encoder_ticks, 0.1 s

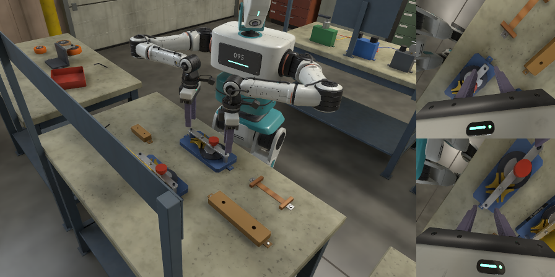R joints 92 33 -86 120 93 -93 158, 354 -92 107, 0 0 -100, 94 34 0, 50. L joints 100 37 -97 113 97 -86 -158, 401 127 106, 0 0 -100, 80 60 0, 51. Torso joints 375. Base. Camera 1233 588 862, -66 -44 -61, -58 82 3
3091,2418,1065,3416,3110,990,3843,50,3187,2470,947,3336,3152,1069,254,51,375,0,0,2048

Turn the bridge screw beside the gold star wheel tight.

3124,2449,1104,3429,3165,952,3746,80,3227,2497,968,3328,3197,1031,304,80,374,0,0,2048
